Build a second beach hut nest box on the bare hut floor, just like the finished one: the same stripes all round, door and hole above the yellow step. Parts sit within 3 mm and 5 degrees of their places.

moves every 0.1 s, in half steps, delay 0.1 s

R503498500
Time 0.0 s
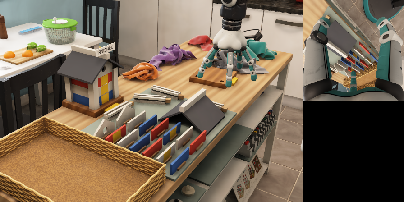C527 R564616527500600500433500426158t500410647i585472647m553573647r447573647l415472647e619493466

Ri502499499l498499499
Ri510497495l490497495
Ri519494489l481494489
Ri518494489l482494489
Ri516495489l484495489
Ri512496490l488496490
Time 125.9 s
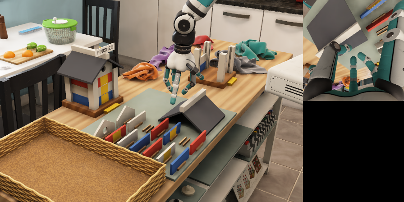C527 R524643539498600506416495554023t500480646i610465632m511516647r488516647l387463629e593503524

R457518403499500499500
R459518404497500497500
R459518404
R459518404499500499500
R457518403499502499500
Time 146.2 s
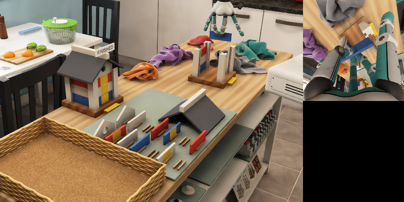C527 R587625669500600499449499414003t500490646i595469643m506508646r494508646l411471645e620523581

R500502497
hold
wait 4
R500498497
hold
hold
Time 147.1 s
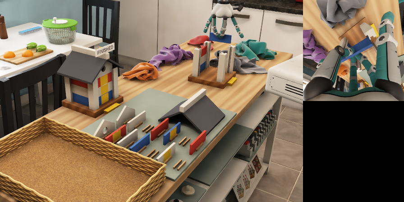C527 R586625669500600499449499414003t500490646i595469643m506508646r494508646l411471645e620523581

hold
R503500497500498503500
R503502497
R503504497500498503500
R503504497498498504500
R503504497
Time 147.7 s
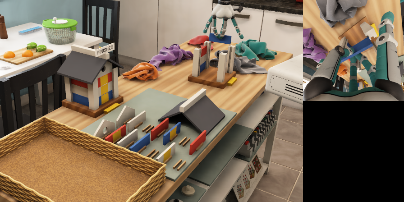C527 R587626669497600499451498413003t500490646i595469643m506508646r494508646l411471645e621523582

R501504499
R500506497
R500508497
R501506499
R501504499
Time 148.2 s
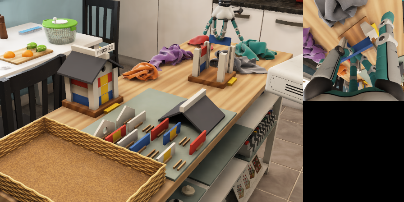C527 R587628669497600499451497413003t500490646i595469643m506508646r494508646l411471645e621524582

hold
Rm487477481r512476481
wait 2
R501514499t499523484i504499497m490481485r510480485
R501530499497500500500t499518488m493484489r507483489
R501544499491500503500t499515490m494487491r505486491
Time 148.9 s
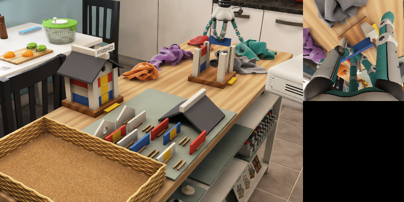C527 R587631669497600498451497413003t500490646i595469643m506508646r494507646l411471645e620526584

R503552500486502505500t499513492m496488493r504487493
R503558500484502507500t499512493m497490494r503489494
R503558500484502507500t499511494m497491495r502490495
R503556500490500504500t499510495m498492495r502490495
R503558497496500501500r502491495
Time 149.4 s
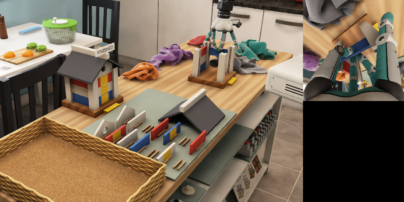C527 R587648669493599485450483415005t500489646i594469644m507508647r493508647l411471645e620540592

R500556497t499509495m498492496
R500554497
R500540497m499492496
R500524497t500506497i504498497m499494497r501493497
R501508499t500502499i501499499m500498499r500498499
